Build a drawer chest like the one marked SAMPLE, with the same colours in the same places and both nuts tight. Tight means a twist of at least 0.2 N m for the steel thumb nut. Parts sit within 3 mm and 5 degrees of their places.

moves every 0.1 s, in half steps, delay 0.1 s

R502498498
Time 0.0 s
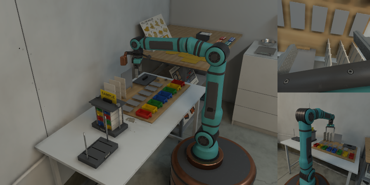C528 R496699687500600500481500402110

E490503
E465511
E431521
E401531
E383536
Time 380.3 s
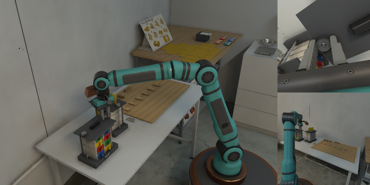C528 R450708561500600500415500448026

hold
hold
hold
hold
R504496502500544500500
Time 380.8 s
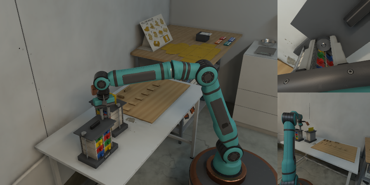C528 R450708561500600500409500459026

R504496502500588500500
R504496501500622500500
R503498503500622498500
R502498502500588498500
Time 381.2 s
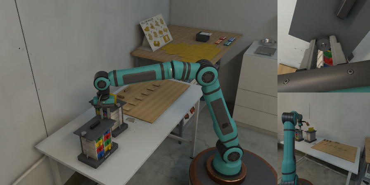C528 R450707561499600500400499506026

R502498502500548498500
hold
hold
hold
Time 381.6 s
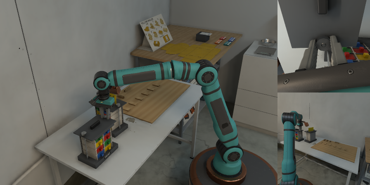C528 R450707561500600500406500535026

R503498501500502500510
R503498501500502500508
hold
R503496501
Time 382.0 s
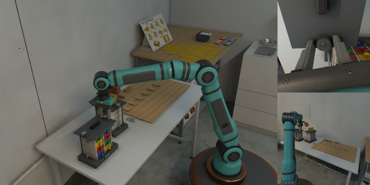C528 R450708561500600500407500536034

R503494501
R503480501
R503464501500498500500
R500452500500488500500
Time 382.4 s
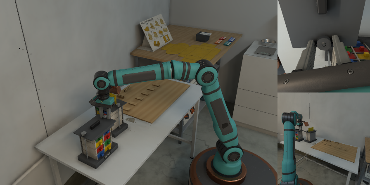C528 R450705561500600500407500536034

R498452494500474500500
R492456484500452500500
R485458471500430500500
R476458459500406500500
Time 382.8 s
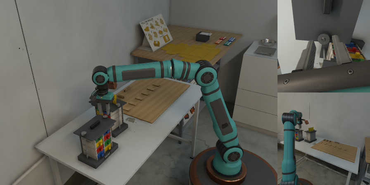C528 R448698558501600500401501512034

R467458446500388502503
R463464437498378502500
R460472433498374502500
R458484432500374500500
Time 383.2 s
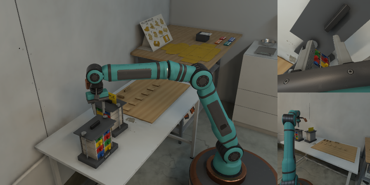C528 R442692548500600500416500446037

R457498430500374500500
R457512429499374501500
R458524431498372501500
R462532436498374501500
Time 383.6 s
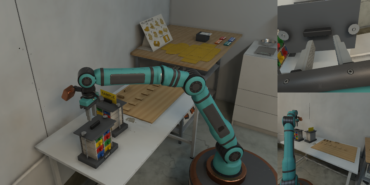C528 R434693536500600500477501403037

R465536441498380500500
R470534447498394500500
R475530458498412500500
R482522469498436501500
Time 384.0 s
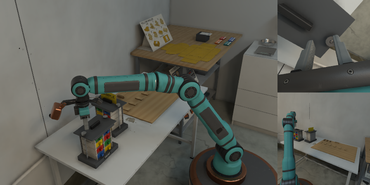C528 R428700526501600500542500409037

R489514480499456502500
hold
R501500498500490500500
hold
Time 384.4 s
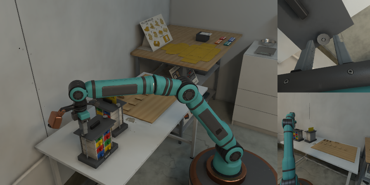C528 R427702523500600500559500419037

hold
hold
R502508501
R502518501
R502526501
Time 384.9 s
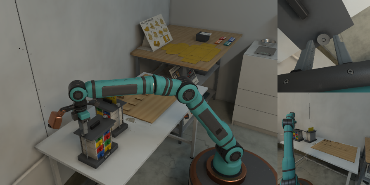C528 R427703523500600500559500419037

R502526501
R502516501
R502508501
hold
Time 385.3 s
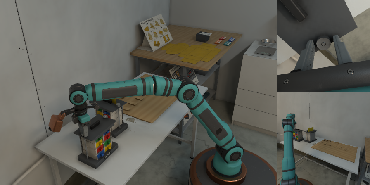C528 R427707523500600500559500419037

hold
R502496501500500500472
hold
hold
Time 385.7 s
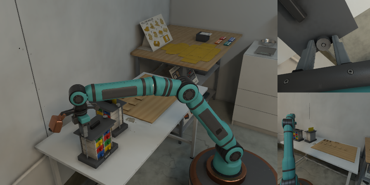C528 R427707523500600500559500419026

hold
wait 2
R502496501499546502500
R502496501499590502500
R502496501499626502500
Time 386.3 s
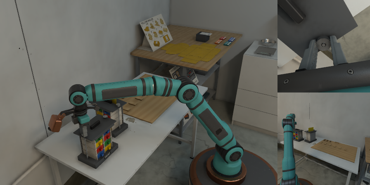C528 R427707523500600500540500408026

R502496501500634500500
R502496502500636500500
R502496502500634500500
R502496502500634500500
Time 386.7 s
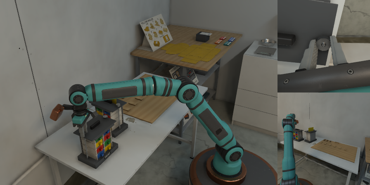C528 R427707523500600500462500408026

R503496501500628500500
R503496501500592500500
hold
hold
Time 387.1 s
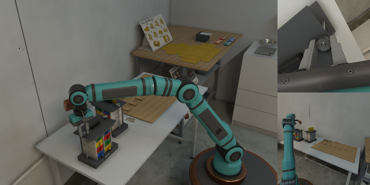C528 R427707524500600500417500444026

R502496501
hold
R502496501500508500500
R502496501500546500500
R502496501500588500500
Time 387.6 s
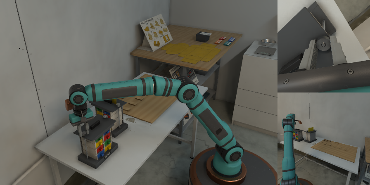C528 R427707524500600500415500447026

R502496501500618500500
R502496501500622500500
R502496500500588500500
hold
